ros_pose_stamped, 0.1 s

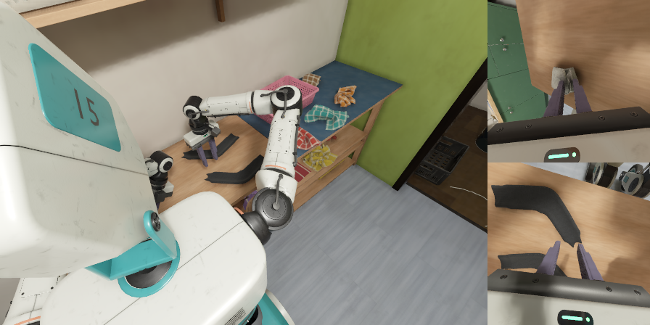R 470 -290 110, 0 0 -100, -9 100 0, 40. L 417 39 46, -13 60 -79, 16 -77 -62, 20. Base. Camera -134 -81 773, 56 -35 -75, -60 -79 -9
right_pose: {position: {x: 0.4701, y: -0.2898, z: 0.1103}, orientation: {x: -0.044, y: 0.999, z: 0.001, w: 0.001}}
right_gripper: {position: 0.0404}
left_pose: {position: {x: 0.4168, y: 0.0393, z: 0.0460}, orientation: {x: -0.940, y: -0.099, z: 0.034, w: 0.324}}
left_gripper: {position: 0.0201}
base: {forward: 0.0000, left: 0.0000, turn_left: 0.000}

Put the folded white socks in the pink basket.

right_pose: {position: {x: 0.4703, y: -0.2898, z: 0.1103}, orientation: {x: -0.044, y: 0.999, z: 0.001, w: 0.001}}
left_pose: {position: {x: 0.4177, y: 0.0388, z: 0.0470}, orientation: {x: -0.940, y: -0.100, z: 0.034, w: 0.324}}
